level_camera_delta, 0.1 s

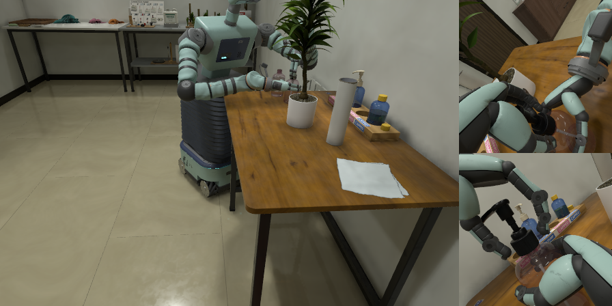R 306 378 1287, 81 21 55, 57 -2 -82, 34, tips 15 17 103, 17 64 104, 5 63 105. L 289 323 1271, 1 100 0, 28 0 96, 37, tips 12 -14 104, 20 -63 105, 6 -64 105. Base. Camera 1180, 1 49 87, 100 -2 0

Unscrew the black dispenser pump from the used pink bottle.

R500507499501500501485t503542481i500471492m500484494 L500502499501544501499t500500499i500500500m500499500 B500500500
